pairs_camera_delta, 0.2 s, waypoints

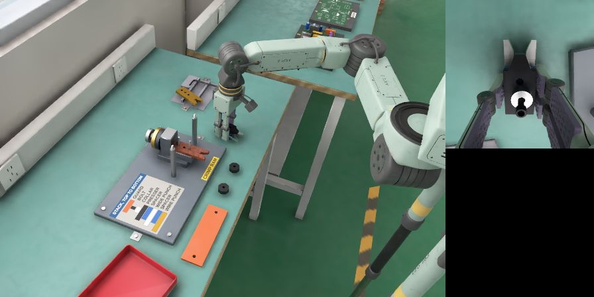R 10 -58 1166, -6 70 71, -55 57 -61, 33. Base. Camera 806, 6 -70 -71

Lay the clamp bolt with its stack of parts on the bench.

position x=+0 y=+1 z=+1 rotation rx=+0.0 ry=-0.1 rz=-0.2 grip=+15
